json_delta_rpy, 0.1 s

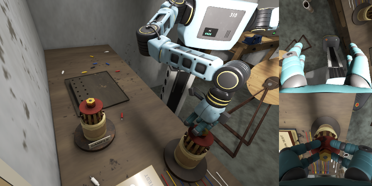R 551 -202 1013, 1 0 -100, -45 89 -1, 18, tips 19 -17 109, 19 17 109, -19 19 110, -19 -20 110. L 421 151 1258, 0 0 -100, 0 -100 0, 112, tips 19 66 131, 19 -66 131, -19 -66 131, -19 66 131. Base. Camera 819 -469 1390, -76 13 -63, 7 99 11

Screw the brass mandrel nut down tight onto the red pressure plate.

{"right": {"position": {"x": -0.2, "y": 0.6, "z": -0.1}, "rotation": {"roll": -0.1, "pitch": 0.1, "yaw": -2.1}, "ring": {"ring_x": 0.0, "ring_y": 1.1, "ring_z": -0.2}}}
